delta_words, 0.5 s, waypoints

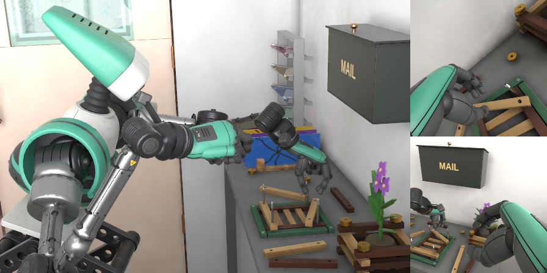R 32 351 1018, 31 71 64, 90 -42 4, 32, tips 15 23 124, 24 70 125, 6 70 125, -10 40 66, -21 39 60. L 253 553 1307, 1 100 3, -100 2 -5, 21, tips 15 -30 125, 23 -65 126, 6 -65 125, -10 -41 66, -21 -39 60. Base. Camera 641, -1 29 96, 100 4 0

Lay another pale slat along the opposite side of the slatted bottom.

R right 0 close 1t500500500i500499500m500500500l500500500 L right 2 down 41 away 1 tipnear 1 cw 21 tipleft 1 open 10t500505500i500496500m500495500r500500500l500500500
